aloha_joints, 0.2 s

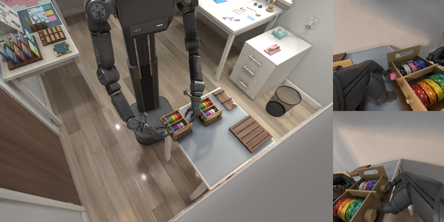R joints 14 12 -24 49 108 -41 -40, 477 -55 40, -12 86 -50, 99 14 0, 21, tips 12 16 104, 12 62 105, 6 36 62, -8 34 56, -18 33 50. L joints -3 16 -22 84 32 -28 26, 455 99 43, 7 -57 -82, -99 -11 0, 21, tips 13 -16 104, 13 -63 105, 5 -37 62, -8 -34 55, -18 -33 50. Torso joints 919. Base. Camera 903 -245 986, -49 22 -84, 39 92 1
[-0.047, 0.284, -0.388, 1.465, 0.557, -0.484, 0.462, 0.26, 0.013, -0.016, 0.104, 0.013, -0.063, 0.105, 0.005, -0.037, 0.062, -0.008, -0.034, 0.055, -0.018, -0.033, 0.050, 0.242, 0.205, -0.415, 0.859, 1.887, -0.719, -0.700, 0.26, 0.012, 0.016, 0.104, 0.012, 0.062, 0.105, 0.006, 0.036, 0.062, -0.008, 0.034, 0.056, -0.018, 0.033, 0.050, 0.919, 0.000, 0.000, 0.000]

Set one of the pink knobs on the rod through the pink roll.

[-0.041, 0.260, -0.389, 1.455, 0.534, -0.488, 0.466, 0.26, 0.013, -0.016, 0.104, 0.013, -0.063, 0.105, 0.005, -0.037, 0.062, -0.008, -0.034, 0.055, -0.018, -0.033, 0.050, 0.240, 0.199, -0.438, 0.869, 1.892, -0.697, -0.693, 0.26, 0.013, 0.015, 0.104, 0.013, 0.062, 0.105, 0.005, 0.036, 0.062, -0.008, 0.034, 0.056, -0.018, 0.033, 0.050, 0.919, 0.000, 0.000, 0.000]
